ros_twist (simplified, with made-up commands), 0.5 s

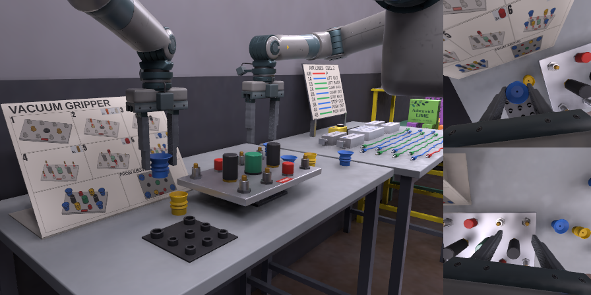R 519 -75 140, 1 0 -100, -15 -99 0, 80. L 531 299 132, 0 0 -100, -18 -98 0, 56. Base. Camera -118 797 340, 66 -72 -21, -74 -68 0

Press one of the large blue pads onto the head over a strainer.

right_twist: {linear: {x: -0.056, y: -0.234, z: -0.017}, angular: {x: 0.00, y: 0.00, z: 0.00}}
right_gripper: {position: 0.080}
left_twist: {linear: {x: 0.025, y: -0.190, z: 0.038}, angular: {x: 0.02, y: 0.00, z: -0.17}}
left_gripper: {position: 0.047}
cmd_vel: {linear: {x: 0.000, y: 0.000}, angular: {z: 0.000}}
